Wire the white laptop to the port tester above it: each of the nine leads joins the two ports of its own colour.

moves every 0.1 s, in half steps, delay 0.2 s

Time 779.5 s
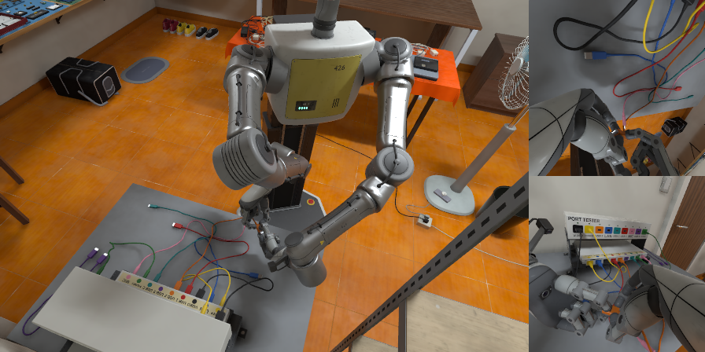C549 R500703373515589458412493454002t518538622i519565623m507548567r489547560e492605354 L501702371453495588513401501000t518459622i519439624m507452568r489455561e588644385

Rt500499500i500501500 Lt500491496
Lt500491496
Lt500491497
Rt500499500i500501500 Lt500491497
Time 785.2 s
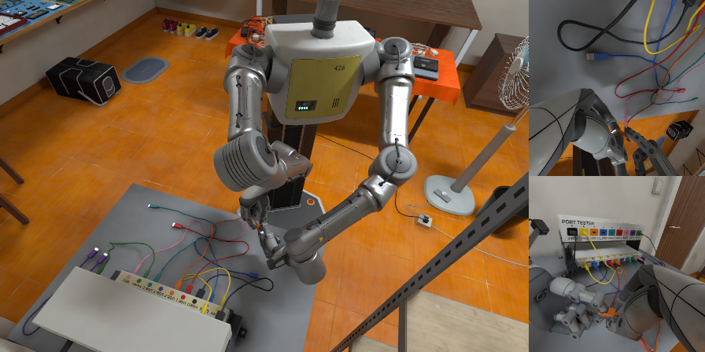C549 R499702374512588455410491458003t516536634i518563636m507547578r489543570e492606354 L502702371453499588509401504000t518459622i519439624m507452568r489453560e589642384

Rt503525490m500500497r500500497 Lt498494498i501507497
Rt503525490m500500497r500501497 Lt499499499i500502499
Rt503525490m500500497r500501497 Lt500501500i500499500
Rt503524491m500500497r500501497
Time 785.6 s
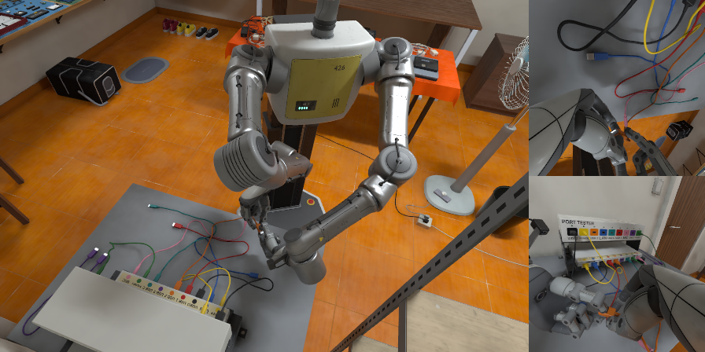C549 R499702374512588455410491458002t516536634i517562635m507548574r489543566e492606354 L502702371453499588509401504000t518460622i519439624m507452568r489453560e589642384

Rt503524491m500500497r500501497 Li500499500
Rt503525490m500500497 Lt500501500i500499500
Rt503525490m500501497r500501499 Lt499504500i499496500
Rt503525490r500502499 Lt499509500i499492499m500501504r500502504
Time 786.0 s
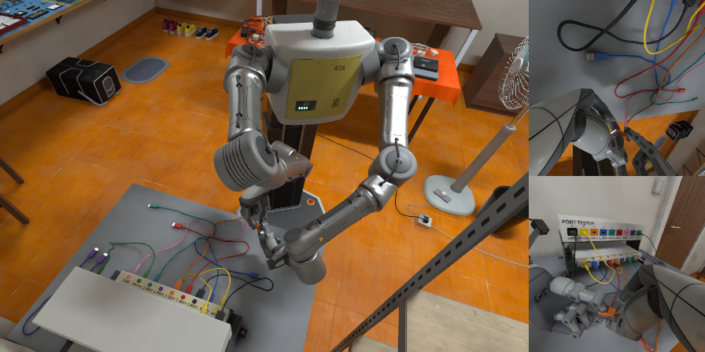C549 R499702374512588455410491458002t516536634i517562635m507548570r489545562e492606354 L502702371453499588509401504000t518461622i519438624m507452568r489453560e589642384

Rt503525491 Lt498511500i499490499m500502507r500503507
Rt503524491 Lt499507501i499493500m500502508r500503507
Rt503524491 Lm499500507r500501506
Rt503525490 Lr500500504
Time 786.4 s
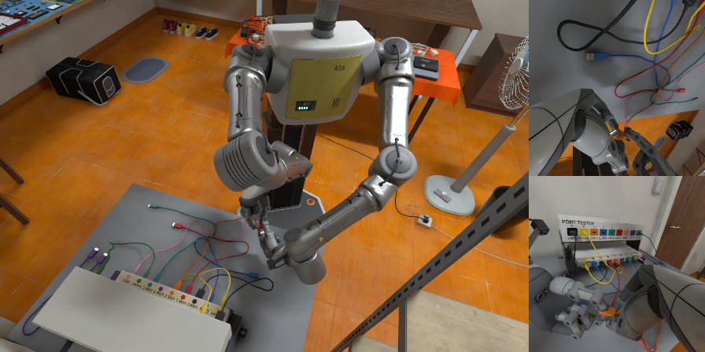C549 R499702374512588455410491458003t516537634i517562635m507549567r489547560e492606354 L502702371453499588509401504012t516469622i518430623m507453572r489455564e589642384

Rt503525490 Lm500499503
Rt503525490
Rt503524491 L502496501r500500501
Rt503524491 L506496496
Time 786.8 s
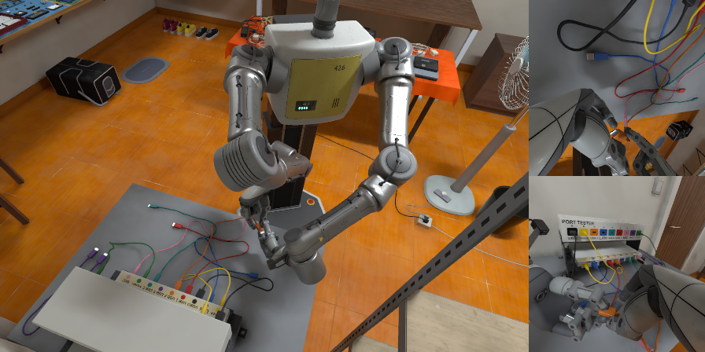C549 R499702374512588455410491458003t516537634i517562635m507549567r489547560e492606354 L502702371453499588509401504016t516472623i517426624m507453579r489456571e589642384

Rt503525491 L510496487
Rt503525491 L517498473
R503496508500502500500t503525490 L521498463
R508492521503508497500t503525490 L523498464
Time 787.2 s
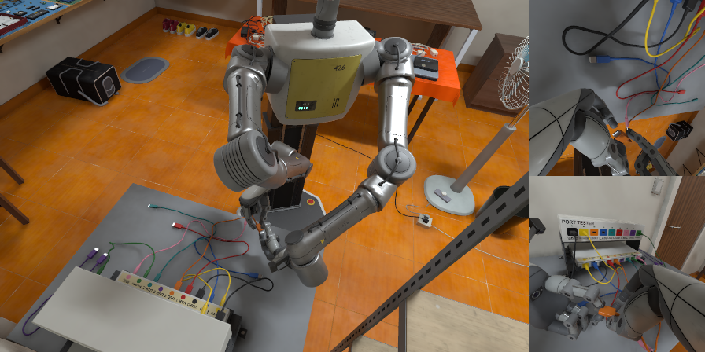C549 R499702374512588455410491458003t516536634i517562635m507549567r489547560e492606354 L503702368453499588509401504017t516472623i517426624m507453580r489456571e589642384

R514486537506516492500t503525490 L523494469497502501500e455500512
R517478545507522490500t503525490 L529480476488508501500e492492498
R521468545507526490500t503524491e504486500 L539460478479514503500e536474484
R524452539505530489500t502524491e521452503 L559432468464520506500e580446470
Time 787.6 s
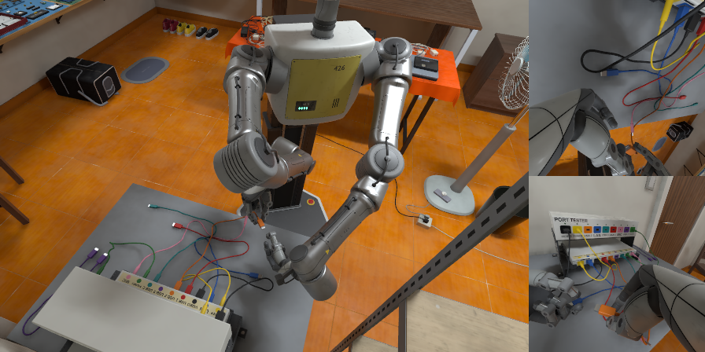C549 R501700379512589457406496465003t516537634i517562635m507549567r489547560e492607354 L507702360454500589510401506016t516472623i517426624m507453580r489456571e581642386

R525436531504534491500t502524491e513432506 L565424468460522506500e586434471
R523422517502534496500t503524491e491424509 L543448482473514505500
R520418505501532498500t502524491e473424512 L514480498490506502500
R512430499501526498500t502524491e468430512
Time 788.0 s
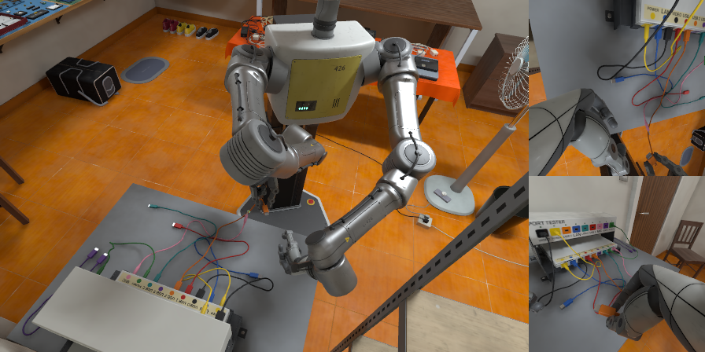C549 R505689386508590457401503486003t516537634i517562635m507549567r489547560e495600355 L519690354466521592515405527017t516472623i517426624m507453580r489456571e595632381

R508448497501518498500t502524491
R507472499500510500500t502524491
Rt502524491
Rt502524491
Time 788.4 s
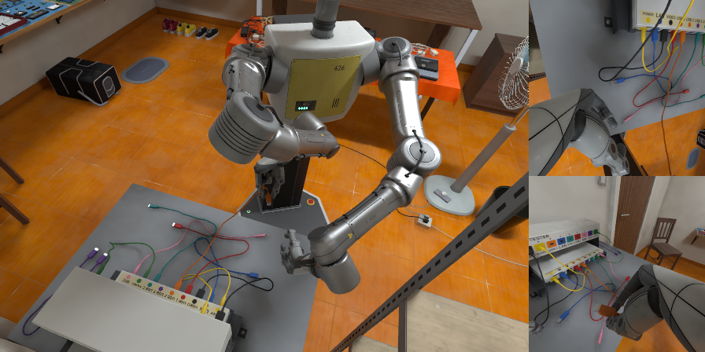C549 R507676385502590457400504503003t516537634i517562635m507549567r489547560e491587357 L519689353467522592516405528017t516472623i517426624m507453580r489456571e597630380

Rt502524491
Rt502524491
Rt502524491
Rt502524491
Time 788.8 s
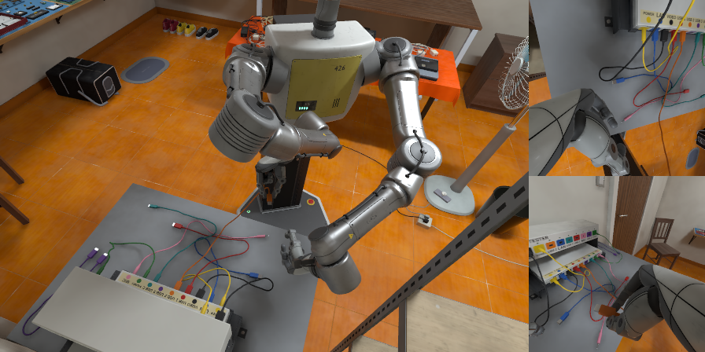C549 R508676385501590457400503504003t516537634i517562635m507549567r489547560e491586357 L519689354467522592516405528017t516472623i517426624m507453580r489456571e597630380

Rt502524491
Rt502524491
Rt502524491
R497500501t502524491 L508486502495502502500
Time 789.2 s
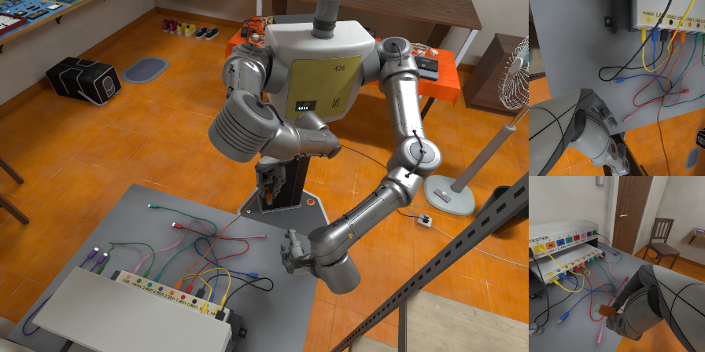C549 R508676385501590457400503504003t516537634i517562635m507549567r489547560e491586357 L519689354467522592516405528017t516472623i517426624m507453580r489456571e597630380

R483500490500504500500t502524491 L535446496476514504500
R463502474500510500500t502524491 L563402492455526506500
R441502455500514500500t502524491 L574376501444532507500e616396496
R423504443499518502500t502524491 L569368516443532509500e615392509
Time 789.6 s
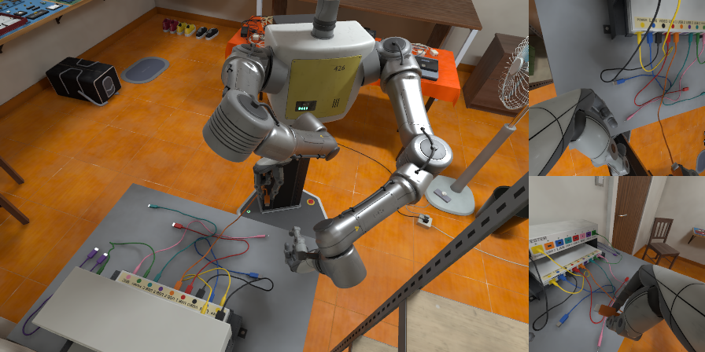C549 R505676383501590457400503505003t516537634i517562635m507549567r489547560e488585357 L523683353472531591520409537017t516472623i517426624m507453580r489456571e602627379

R412504438497522501500t502524491 L563366531445532510500
R409504434497522501500t502524491 L557366539446536508500
R414506428500520500500t502524491 L554370545445542505500
R421508418500518500500t502524491 L553370548443550505500
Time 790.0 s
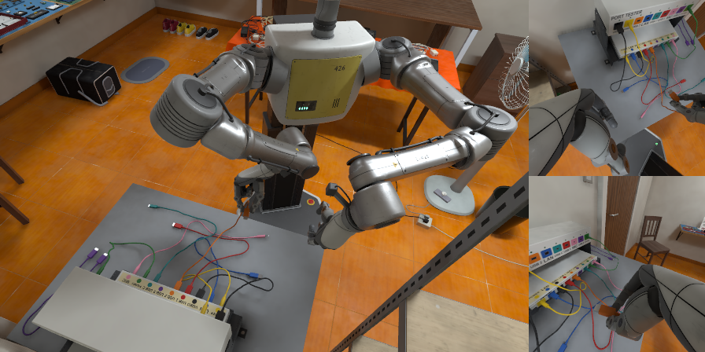C549 R489678371495590457402503519003t516537634i517562635m507549567r489547560e464582361 L538658355488565575536433564017t516472623i517426624m507453580r489456571e627605381

R436512405499516502500t502524491e441494532 L554370551443560500500e564416543
R447514394497512501500t502524491e468500518 L554370551442566498500e557420548
R457514388497510501500t502524491 L555372552441568495500
R462516386497508501500t502524491 L557376553441568495500
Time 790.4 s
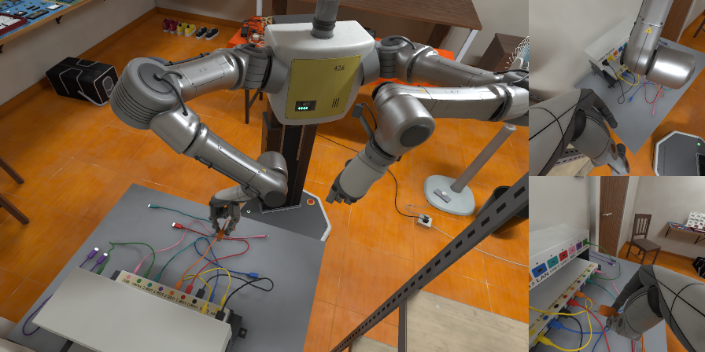C549 R473680353490591459405503531003t516537634i517562635m507549567r489547560e445580370 L549633363509591541563463568017t516472623i517426624m507453580r489456571e644587390

R467516386497506501500t502524491 L557376553441568495500
R469512391497506501500t502524491 L557380553443568496500
R474508409t502524491 L556386550444564497500
R479502426t502524491 L552398546449558496500
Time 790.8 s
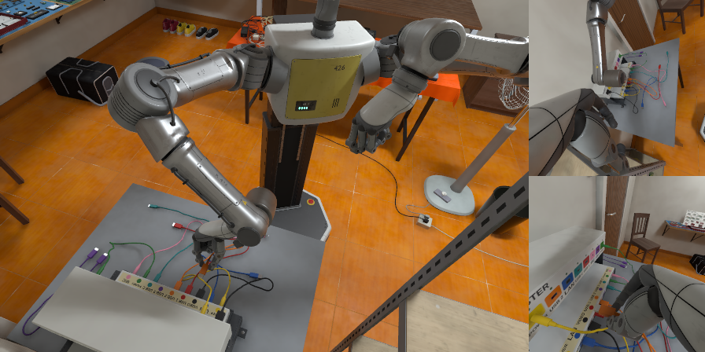C549 R465684329487590459407503536003t516537634i517562635m507549567r489547560e442582371 L561607371520598491589486542017t516472623i517426624m507453580r489456571e657574402

R487498448t502524491 L540424534462542496500
R491498463t502524491 L526452521478528496500
R497498479t502524491 L512476508
Rt502524491 L504492502498504499500
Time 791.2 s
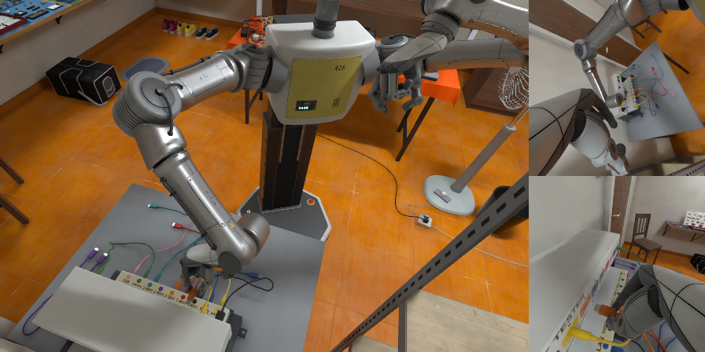C549 R460685315486590459407503538003t516537634i517562635m507549567r489547560e444586369 L570589378512587453599493511017t516472623i517426624m507453580r489456571e669571416

Rt502524491
Rt502524491
Rt502524491
Rt502524491
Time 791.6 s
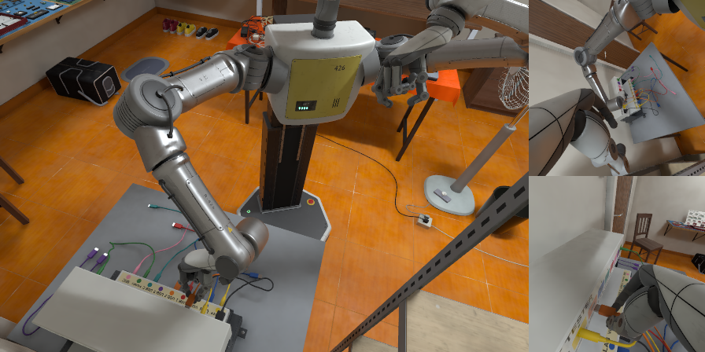C549 R460685313486590459407503537003t516537634i517562635m507549567r489547560e444586368 L571587378511586450599492508017t516472623i517426624m507453580r489456571e671571418

Rt502524491
Rt502524491
Rt502524491
Rt502524491
Rt502524491
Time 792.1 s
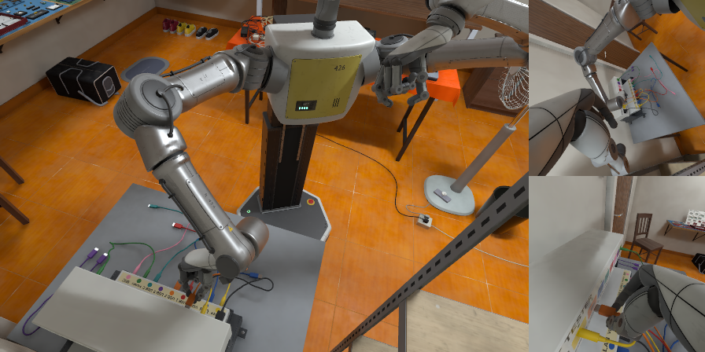C549 R460685313486590459407503537003t516537634i517562635m507549567r489547560e444586368 L571587378511586451599492508017t516472623i517426624m507453580r489456571e671571418

Rt502524491
R499498502t502524491
R496498498t502524491
R495498498t502524491
Rt502524491
R501498503500498500500t502524491
Rt502524491
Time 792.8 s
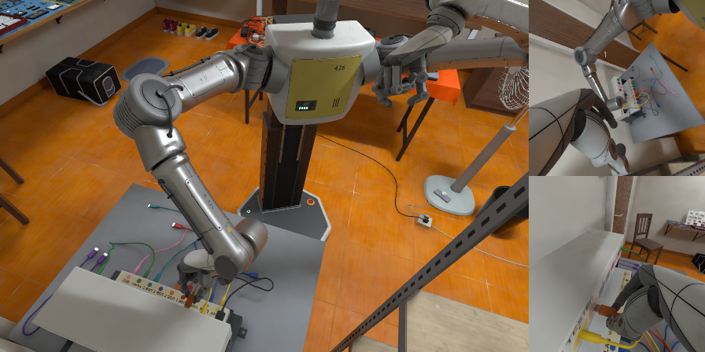C549 R460685312486590459407503537003t516537634i517562635m507549567r489547560e444586368 L571587378511586451599492508017t516472623i517426624m507453580r489456571e671571418

R501498503t502524491
Rt503530487i506470485
R502498501t503532486i506468484
Rt503532486
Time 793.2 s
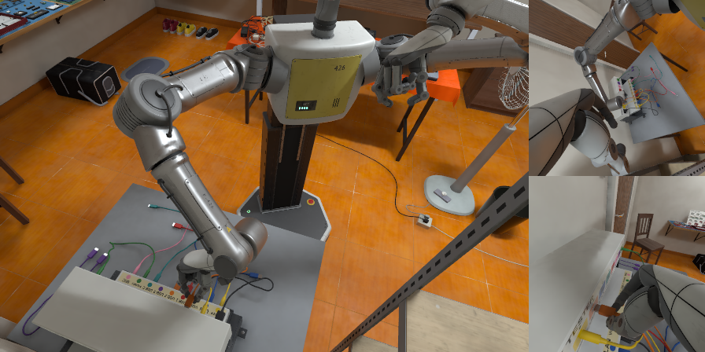C549 R459685312486590459407503537003t516537634i517562635m507549567r489547560e444586368 L571587378511586451599492508017t516472623i517426624m507453580r489456571e671571418

R502498501t503532486
R500498500t503532486
R499498497t503532486
R499498497t503532486 L500498504
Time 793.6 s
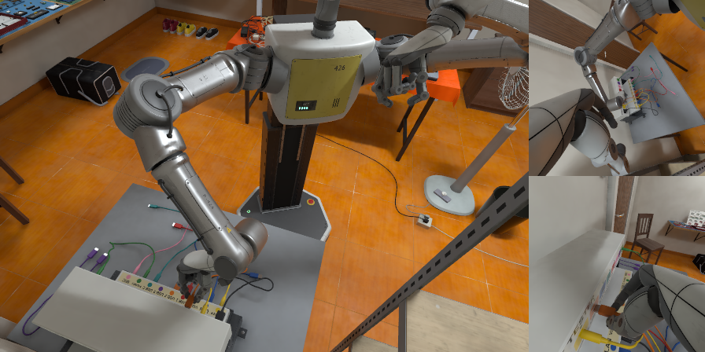C549 R460685312486590459407503537002t516537634i518562635m507549567r489547560e444586368 L571587378511586451599492508017t516472623i517426624m507453580r489456571e671571418

R499498497t503532486
R500498496t503532486
Rt504532486
R499498497t504532486
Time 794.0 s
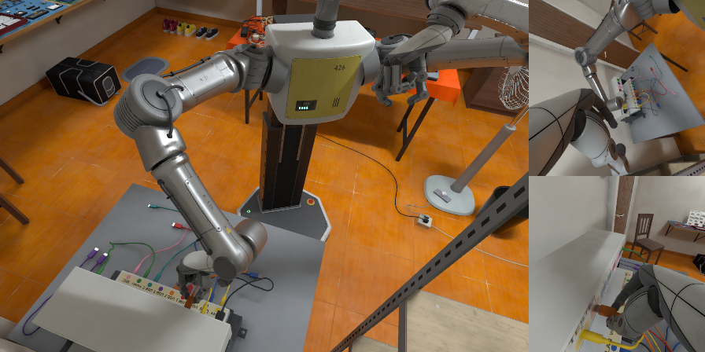C549 R459685312486590459407503537002t516537634i518562635m507549567r489547560e444587368 L571587378511586451599492508017t516472623i517426624m507453580r489456571e671571417

Rt504532486i506468483e508498497
Rt504532486 Le501500503
Rt504532486
Rt503532486
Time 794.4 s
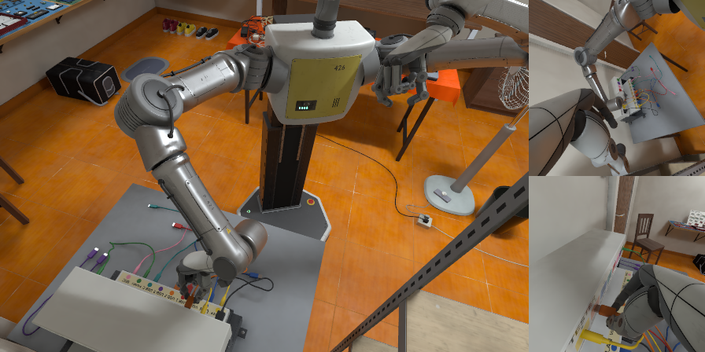C549 R460686312487590459407503536002t516537634i517562635m507549567r489547560e445586368 L571587378511586451599492508017t516472623i517426624m507453580r489456571e671571417

Rt503532486
R498498499t503532486
R500498504t503532486
R499498506t503532486
R499498506503502499500t503532486
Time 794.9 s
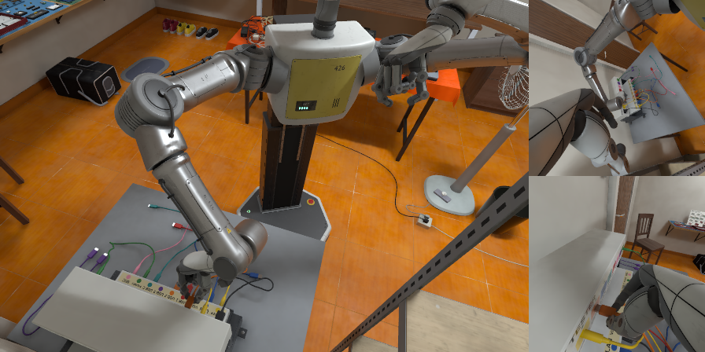C549 R460686312487590459407503536002t516537634i517562635m507549567r489547560e445586368 L571587378511586451599492508017t516472623i517426624m507453580r489456571e671571418

R498498504t503532486
Rt503532486
R498498499t503532486
Rt503532486
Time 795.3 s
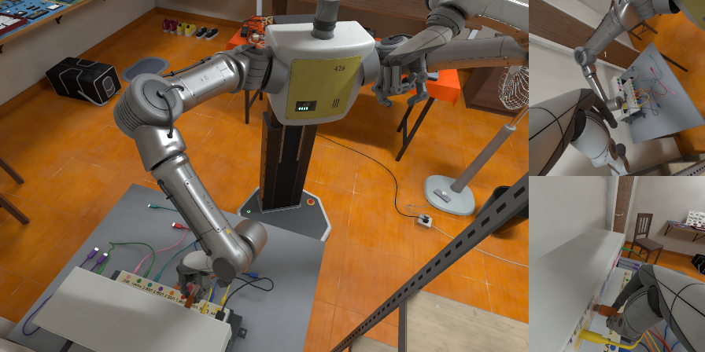C549 R459686312487591460407503537002t516537634i517562635m507549567r489547560e444586368 L571587378511586451599492508017t516472623i517426624m507453580r489456571e671570418

R499498497t503532486
R499498497t503532486
R499498497t503532486
Rt503532486
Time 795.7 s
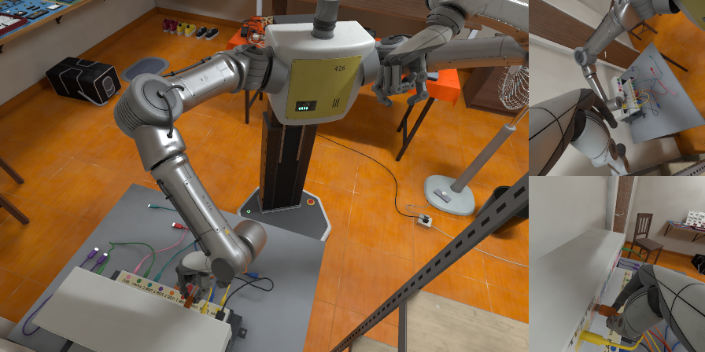C549 R459686312487591460407503537002t516537634i517562635m507549567r489547560e444586368 L571587378511586451599492508017t516472623i517426624m507453580r489456571e671570418

Rt503532486
Rt503532486
Rt503532486
Rt505540479i508461477
Rt505542478i509459475
R499498497t505542477
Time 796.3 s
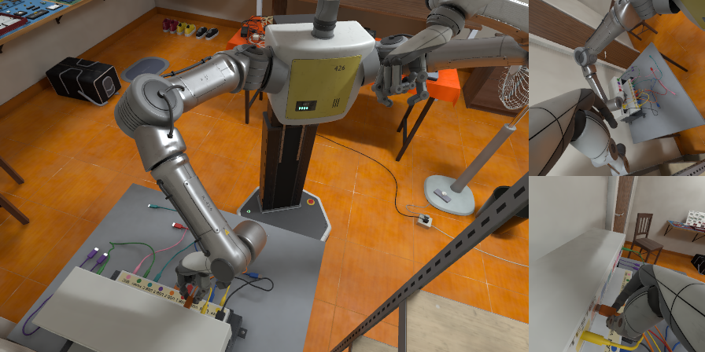C549 R459686312487591460407503537002t516537634i517562635m507549567r489547560e445586368 L571587378511586451599492508017t516472623i517426624m507453580r489456571e671571418

R498498495t505541478i509458474
R498498495t505541478
R497498492t505541478
R495498491t505541478
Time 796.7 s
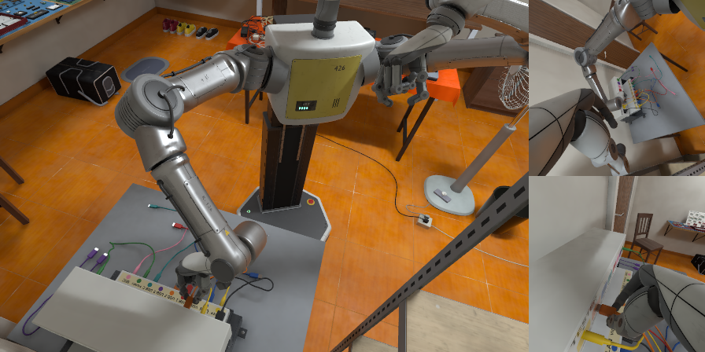C549 R459686311487591460407503537002t516538634i517563635m507549567r489547560e445586368 L571587378511586451599492508017t516472623i517426624m507453580r489456571e671571418

R494498489t505541478
R494498489t505541478
R494498489t505541478
R493498486t505541478
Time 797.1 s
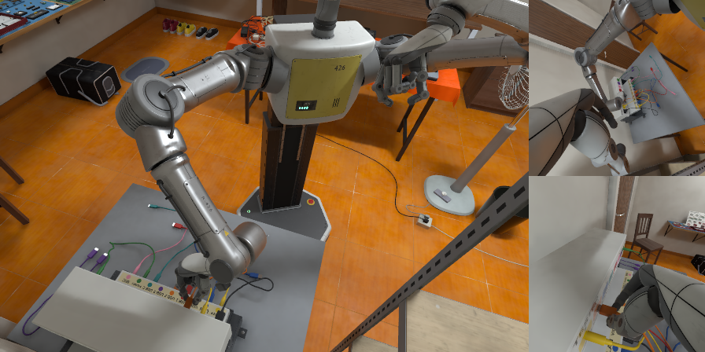C549 R459686311487591460407503537002t516538634i517563635m507549567r489547560e445587368 L571587379511586451599492508017t516472623i517426624m507453580r489456571e671571418

R493500486t505541478
R494500484t505541477
R492500483t505541477
Rt505541478
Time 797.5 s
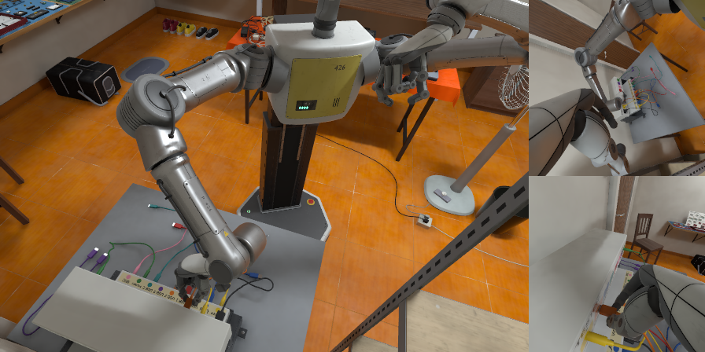C549 R459685310487591460407503537002t516538634i517563635m507549567r489547560e445587368 L571587379511586450599492508017t516472623i517426624m507453580r489456571e671571418

R492498488t505541478
Rt505541478
Rt505541478
Rt505541478
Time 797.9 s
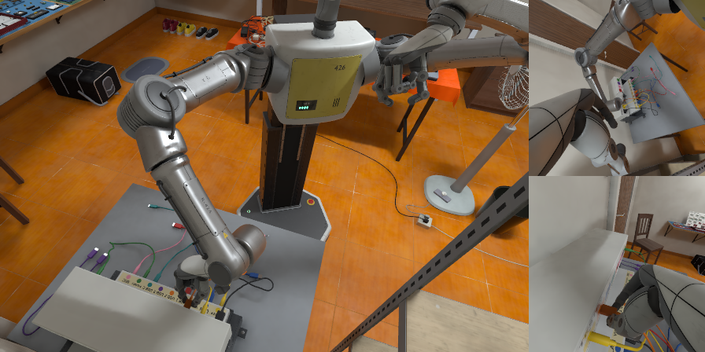C549 R459686309487591461407503537001t517538633i517563635m507549567r489547560e445587367 L571587379511586451599492508017t516472623i517426624m507453580r489456571e671571418

Rt505541478
Rt505541478
R493500490t504537481i508461478
R495500496t504534484i507464481
R496498498t504532486i507466483
R498498504t503530487i506468484
R500500504t503529487i506469485
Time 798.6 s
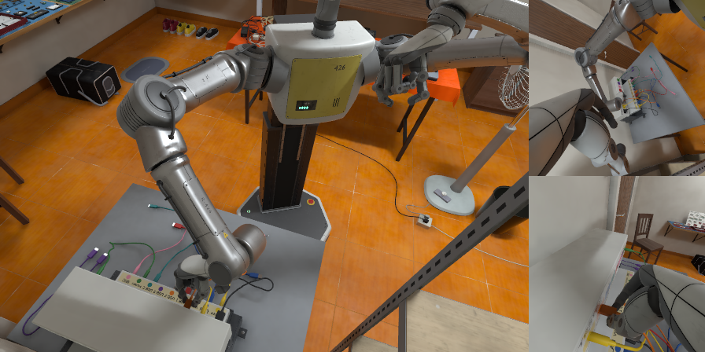C549 R459686309487591460407503537002t517538634i517563635m507549567r489547560e445587367 L571587378511586451599492508017t516472623i517426624m507453580r489456571e671571418

R501500507t503529488i506470486
R501498507t503528488i505471486
Rt503527488
Rt503527489
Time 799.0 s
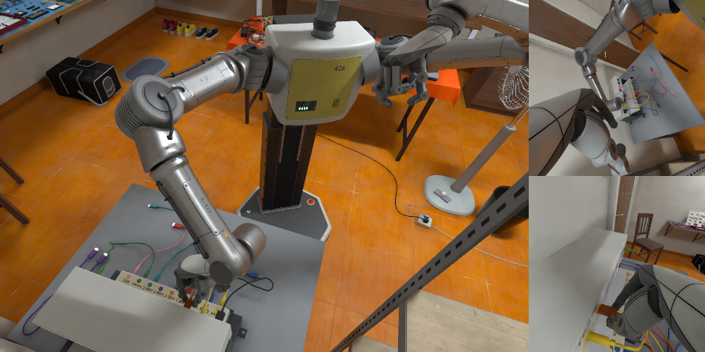C549 R459686310487591460407503537002t516537634i517563635m507549567r489547560e445587368 L571587378511586451599492508017t516472623i517426624m507453580r489456571e671571418

Rt503527489i505472487
Rt503526490i504473488
Rt501513496i502487495
R500498504t500501500i501500500
R501498503t500500499i501501500
Rt500500499
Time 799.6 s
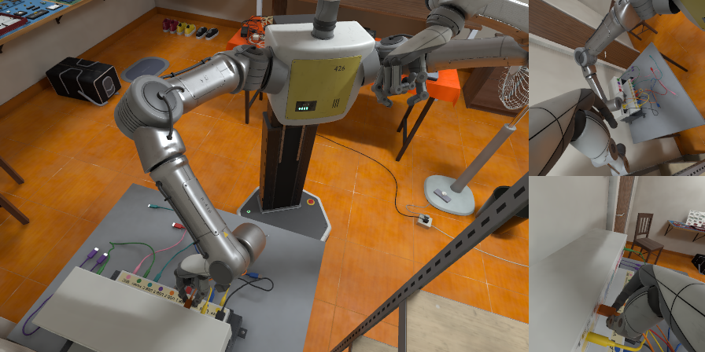C549 R459686310487591460407503537003t516537634i517563635m507549567r489547560e445587368 L571587378511586451599492508017t516472623i517426624m507453580r489456571e671570418

R502486505500502500500i500501500
R502464510t500499500i500501500
R504448530500510500500t499496500i499505500m500500501r500499501
R506444560500524500500m500499505r500498505
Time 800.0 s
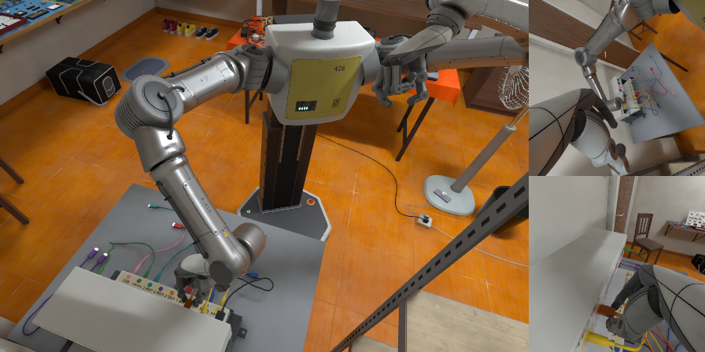C549 R459685310486591460407503538006t516535634i518565636m507549567r489547560e445586368 L571587378511586451599492508017t516472623i517426624m507453580r489456571e671570418

R508452589500536500500t500498501i499503500m500499504r500497507
R509462610500546500500m500499508r500498507e486480516
R507472613500552500500m499500505r500499506e487484514
R502480602502556501500m499501504
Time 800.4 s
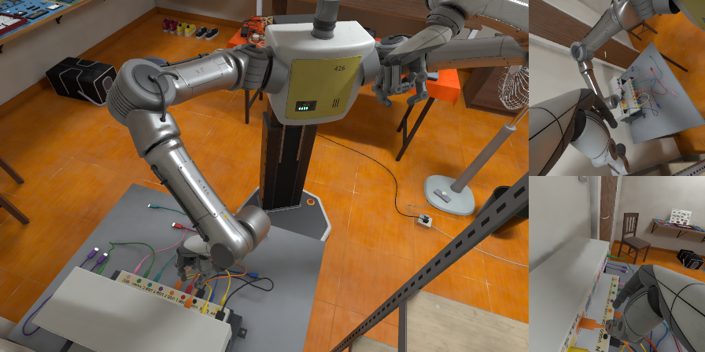C549 R459675321481590462414503551011t515531634i517570636m507548571r489545565e441581372 L571587378511586451599492508017t516472623i517426624m507453580r489456571e671570418

R500488572502544501500i499500500m500500502
R499496535502524501500m500500502r500500501
Rm500500502
Rm500500502
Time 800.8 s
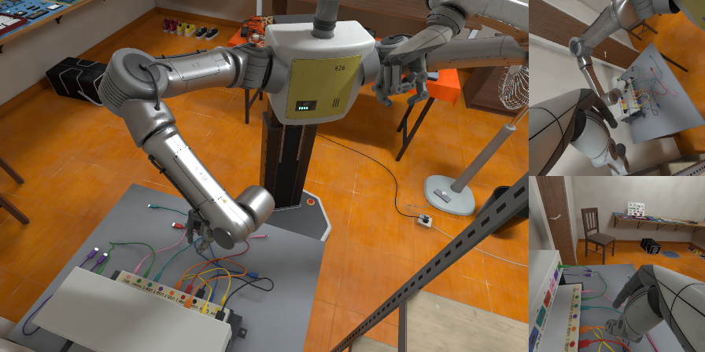C549 R459671341469590470436504577011t515531635i517570636m507548577r489544571e437578375 L571587378511586451599492508017t516472623i517426624m507453580r489456571e671570418

R501498503m500500502
hold
Rm500500501
hold
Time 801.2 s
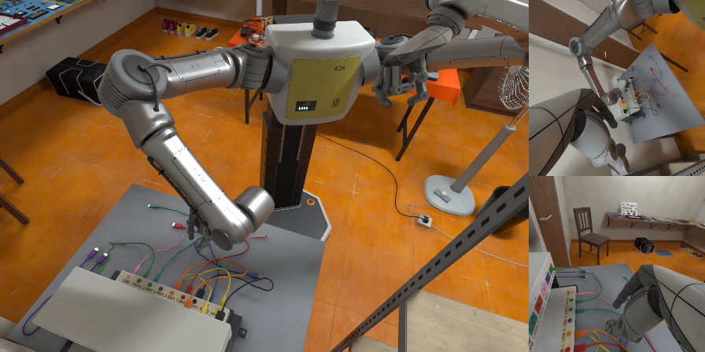C549 R459671342468590472439503579011t515531635i516570636m507547580r489543571e437579375 L571587378511586451599492508017t516472623i517426624m507453580r489456571e671570418

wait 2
Rt499495501i499507501
R500498504t497482502i499521502
Rt495468500i500533500
Rt495466497i501532497
Rt496477496i501520496
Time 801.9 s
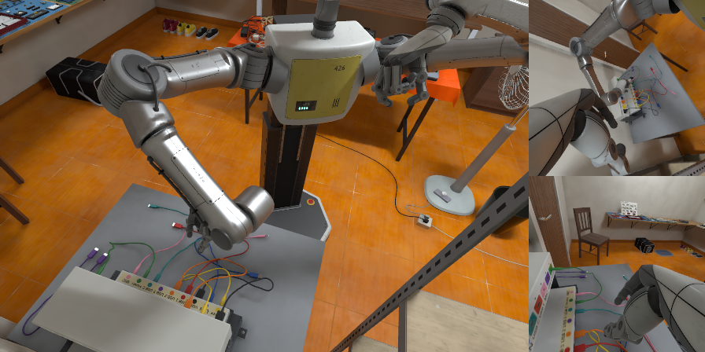C549 R459671342468590472439503579030t513519636i515585638m507547580r489543571e437579375 L571587378511586451599492508017t516472623i517426624m507453580r489456571e671570418

hold
hold
Ri500501500
Rt500499500
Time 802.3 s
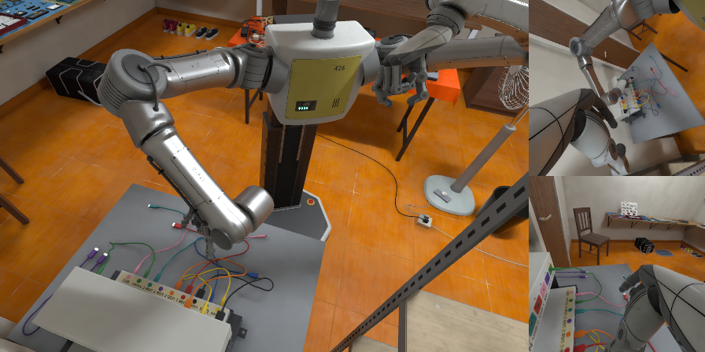C549 R459671342468590472439503579072t509491633i516612634m507547580r489543571e437579375 L571587378511586451599492508017t516472623i517426624m507453580r489456571e671570418

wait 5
R490500513500524500500t501505501i500494501
R480502524500550500500t501509501i500491501
R476504524500562500500t502511501i500489501
R473506521500562500500t502510500i500490500
